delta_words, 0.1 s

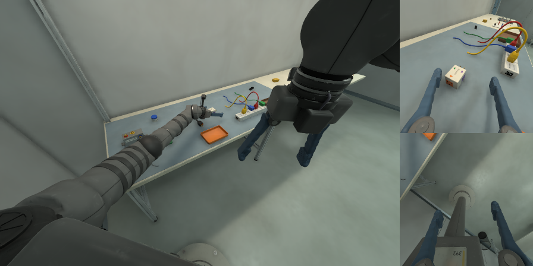R 169 256 190, 0 100 0, 99 0 -12, 124. L 94 542 794, 54 46 70, 79 0 -61, 124. Camera 589, 0 69 72, 100 0 0

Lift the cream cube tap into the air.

R right 0 L right 7 down 18 away 9 tipaway 0
